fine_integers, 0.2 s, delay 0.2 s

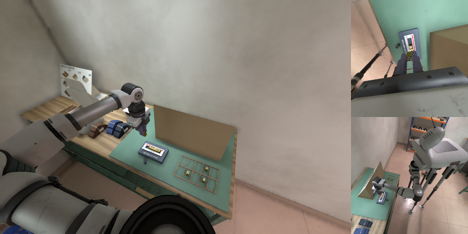R 664 92 1014, -1 0 -100, 86 -51 -1, 15. Base. Head -9 43. Camera 252 -12 1479, 72 -11 -68, -15 -99 0
66427,9159,101377,-27221,-15543,130,1498,0,0,0,-1500,7489

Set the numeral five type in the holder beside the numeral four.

66388,9130,93016,-27440,-15248,73,762,10,3,3,-1507,7491
